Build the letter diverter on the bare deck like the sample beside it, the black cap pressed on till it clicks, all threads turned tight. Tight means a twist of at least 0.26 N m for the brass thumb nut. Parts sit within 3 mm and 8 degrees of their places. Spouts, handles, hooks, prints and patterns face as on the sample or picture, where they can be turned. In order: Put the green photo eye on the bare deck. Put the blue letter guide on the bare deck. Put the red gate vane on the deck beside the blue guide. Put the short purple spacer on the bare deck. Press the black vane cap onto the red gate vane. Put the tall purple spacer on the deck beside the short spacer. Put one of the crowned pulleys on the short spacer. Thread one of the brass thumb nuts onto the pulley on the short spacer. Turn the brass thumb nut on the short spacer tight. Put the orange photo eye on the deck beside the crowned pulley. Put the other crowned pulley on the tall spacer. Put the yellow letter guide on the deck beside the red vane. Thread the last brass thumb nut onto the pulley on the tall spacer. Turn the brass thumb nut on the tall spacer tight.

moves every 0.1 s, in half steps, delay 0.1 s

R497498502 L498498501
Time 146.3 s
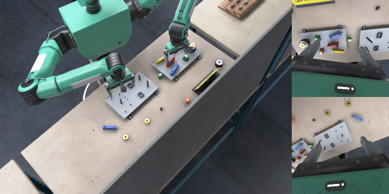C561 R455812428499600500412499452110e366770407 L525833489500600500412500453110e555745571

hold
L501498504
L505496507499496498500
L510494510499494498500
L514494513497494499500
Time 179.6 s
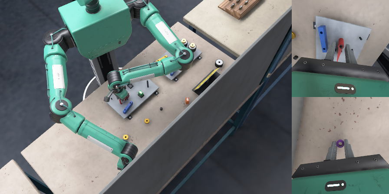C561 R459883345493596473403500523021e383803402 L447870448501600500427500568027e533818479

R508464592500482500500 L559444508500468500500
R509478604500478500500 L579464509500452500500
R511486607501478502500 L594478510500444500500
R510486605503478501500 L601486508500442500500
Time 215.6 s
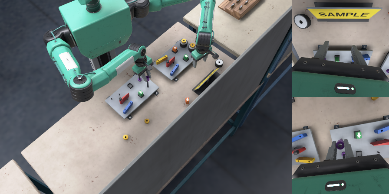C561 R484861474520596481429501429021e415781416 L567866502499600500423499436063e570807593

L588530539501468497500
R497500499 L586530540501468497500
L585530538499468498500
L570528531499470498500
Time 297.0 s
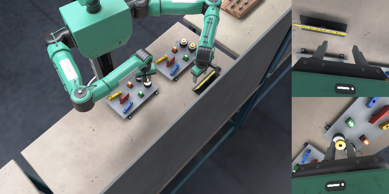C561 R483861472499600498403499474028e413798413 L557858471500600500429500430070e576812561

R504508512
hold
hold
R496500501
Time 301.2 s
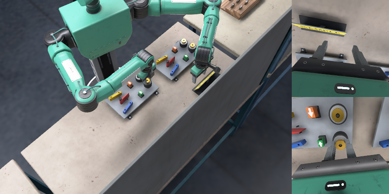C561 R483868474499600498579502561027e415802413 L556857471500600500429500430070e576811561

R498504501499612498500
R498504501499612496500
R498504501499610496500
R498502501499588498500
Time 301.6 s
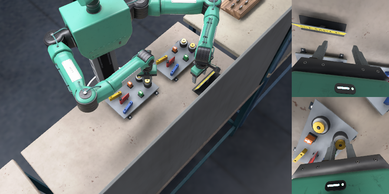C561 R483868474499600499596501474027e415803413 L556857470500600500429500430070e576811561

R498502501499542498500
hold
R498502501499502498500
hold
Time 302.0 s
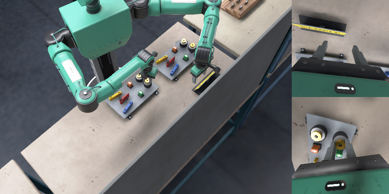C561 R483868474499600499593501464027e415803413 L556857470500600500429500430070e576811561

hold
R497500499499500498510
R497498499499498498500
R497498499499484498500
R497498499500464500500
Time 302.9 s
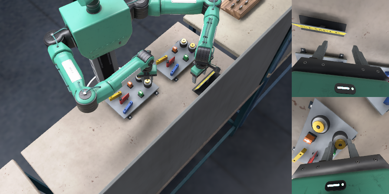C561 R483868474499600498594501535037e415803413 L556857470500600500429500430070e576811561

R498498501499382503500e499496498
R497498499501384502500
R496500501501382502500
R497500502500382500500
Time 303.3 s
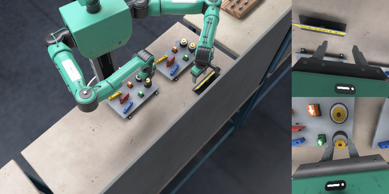C561 R483868474499600498542502591037e415802413 L556857471500600500429500430070e576811561

R498498501500382500500
R497498499499382503500
R497498499499384503500
R498498501501384502500
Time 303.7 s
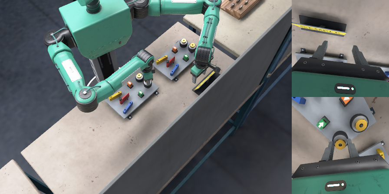C561 R483868474499600498446501584037e415802413 L556857471500600500429500430070e576811561

R498498501501382502500
R496500501500384500500
R496500501500382500500
R498498501499384503500
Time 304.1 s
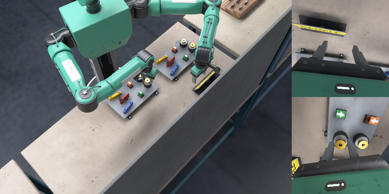C561 R483868474500600498402500521037e415802413 L556857470500600500429500430070e576811561

R498498501499384503500e505490504
R498498501499384503500
R496498501501382502500
R497498502501382502500
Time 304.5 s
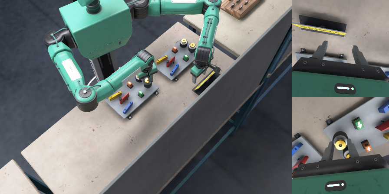C561 R483868474499600498430498429037e415801413 L556857471500600500429500430070e576812561

R498498501500384500500
R498498501498384501500
R496498501499384503500
R496498501499392503500
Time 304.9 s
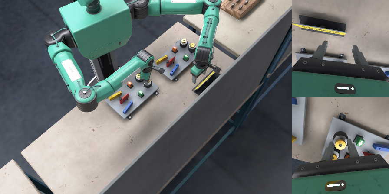C561 R483868474499600498500498400037e415801413 L556857470500600500429500430070e576812561

R497498499500432500500
R498498501500476500487
hold
hold
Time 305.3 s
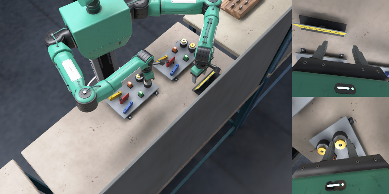C561 R483868474499600498540499409027e415801413 L556857470500600500429500430070e576812561

hold
R498498501500504500496
R498498501500518500500
R498498501499536498500
R498500501499570498500
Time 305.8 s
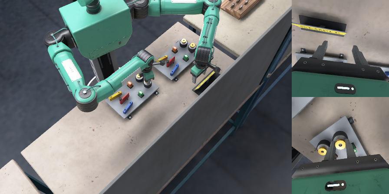C561 R483868474499600498527498404027e415801413 L556857470500600500429500430070e576812561

R498500501501602497500
R498500501501616497500
R498500501499616498500
R498500501499616496500e500498500
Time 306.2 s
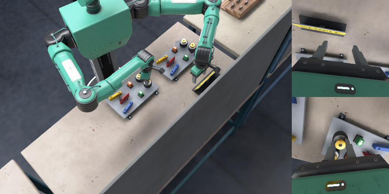C561 R483868474498600498448498415027e415802413 L556857471500600500429500430070e576812561

R498500501499616496500
R498500501501616497500
R498500501499618496500
R498500501499618496500
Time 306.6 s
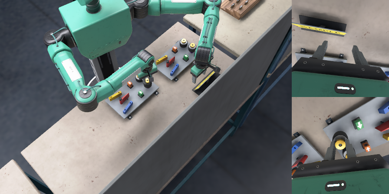C561 R483868474498600499403498475027e415802413 L556858471500600500429500430070e576811561

R498500501499618496500
R498500501499618496500e501498502
R498500501499618496500
R498500501498618497500
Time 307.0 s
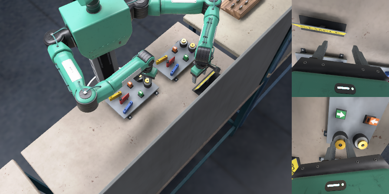C561 R483868474498600499421499561027e415802413 L556858470500600500429500430070e576811561

R498500501498616497500
R498500501498616497500
R498500501498618497500
R498500501498616497500
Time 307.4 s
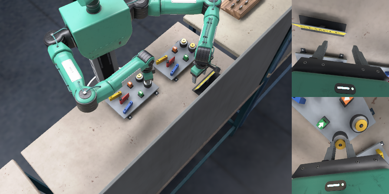C561 R483868474499600499497501600027e415802413 L556857470500600500429500430070e576811561

R498500501498616497500
R498500501498616497500
R498500501499618498500
R498500501499618498500
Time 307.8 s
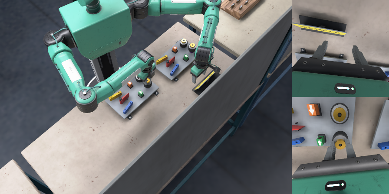C561 R483868474499600499583502556027e415803413 L556857470500600500429500430070e576811561

R498500501499618498500e500494500
R498500501499618498500
R498500501498608497500
R498498501498568497500
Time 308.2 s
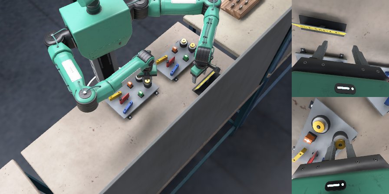C561 R483868474498600499598501483027e415802413 L556858471500600500429500430070e576812561

R498498501499524498500
hold
hold
R498498501499500498510
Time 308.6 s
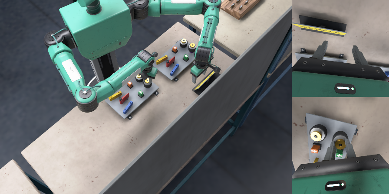C561 R483869474498600498593501463027e415802413 L556857470500600500429500430070e576812561

hold
R497500499499496498500
R496500501500482500500
R496498501500464500500
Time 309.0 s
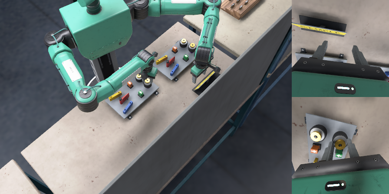C561 R483869474499600498594500466037e415802413 L556857471500600500429500430070e576812561

R498498501500430500500
R498498501500400500500
R498498501501386502500
R496498501499382503500
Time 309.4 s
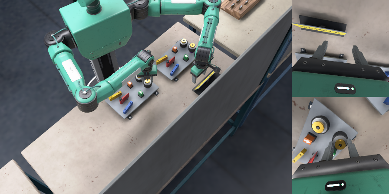C561 R484869474499600498597501525037e415802413 L556857470500600500429500430070e576812561

R496498501498384501500
R498498501500382500500
R498498501501384502500
R497500499499382503500
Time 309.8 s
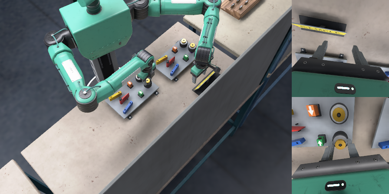C561 R483868474499600498531502595037e415803413 L556857470500600500429500430070e576812561

R497500499499384503500
R497498502501382502500
R497498502501382502500
R498498501500382500500e500498500
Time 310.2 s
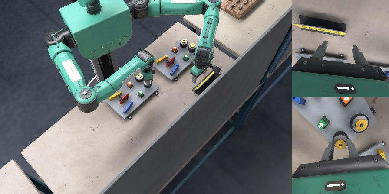C561 R483869474499600498455501589037e415803413 L556857470500600500429500430070e576812561

R498498501500384500500
R496498501499382503500
R496500501499382503500
R498498501501384502500
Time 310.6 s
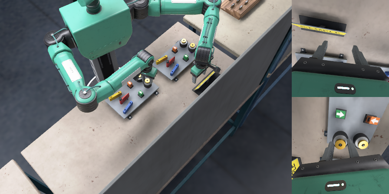C561 R483869474499600498402500521037e415802413 L556857470500600500429500430070e576812561

R498498501501384502500
R497498499499384503500
R497498499498382501500
R498498501500382500500
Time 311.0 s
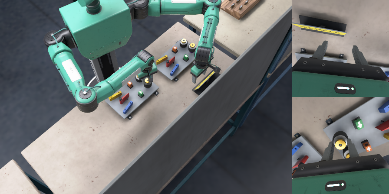C561 R483868474499600498422498437037e415802413 L556857470500600500429500430070e576812561

R497500502501384502500
R496500501499384503500
R497498499499384503500
R498498501499392503500
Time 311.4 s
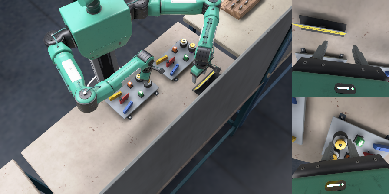C561 R483869474499600498500498400037e415803413 L556857470500600500429500430070e576812561

R498498501500432500500
R497498502500478500487
hold
hold
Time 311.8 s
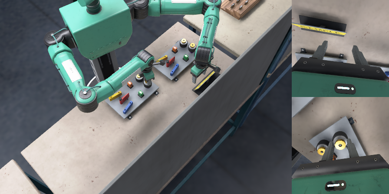C561 R483869474499600498540499408027e415803413 L556857470500600500429500430070e576812561

hold
R497498499500502500496
R497498499499516498500
R497498499499536498500
R498498501499570498500
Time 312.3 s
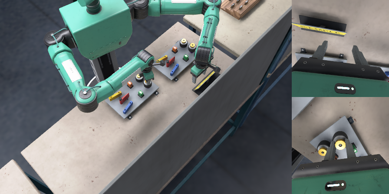C561 R483869474499600498520499402027e415803413 L556857471500600500429500430070e576812561

R498498501499602498500e500494500
R498498501499614496500
R498498501498616497500
R498498501498616497500
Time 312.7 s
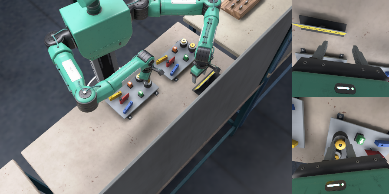C561 R483869474499600498439498421027e415802413 L556857470500600500429500430070e576813561

R498498501499616496500
R498498501499616496500
R498498501501618497500
R498498501499618496500
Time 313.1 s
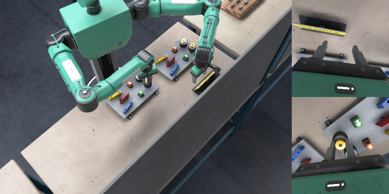C561 R483869474498600498400498498027e415802413 L556857470500600500429500430070e576813561

R498498501499618496500
R498498501499618496500
R498498501499618496500
R498498501499618496500
